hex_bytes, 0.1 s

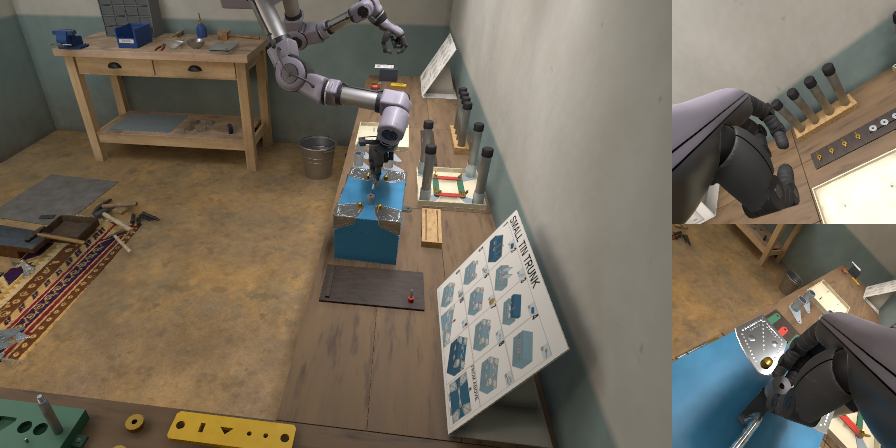R 124 646 1270, 0 100 0, -13 0 99, 16, tips 15 29 125, 22 61 125, 5 61 126, -12 43 56, -28 40 50. L 244 461 1992, 5 100 0, -100 5 5, 7, tips 15 -31 108, 22 -62 109, 5 -43 74, -11 -40 66, -27 -38 59. Base. Camera 1623, 0 55 84, 100 0 0

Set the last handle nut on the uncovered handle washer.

7FD8068018057F6A01FC5800800800800800800800800800800800800800800800800800800800800800EC5800800800800800800800800800800800800800800800800800800
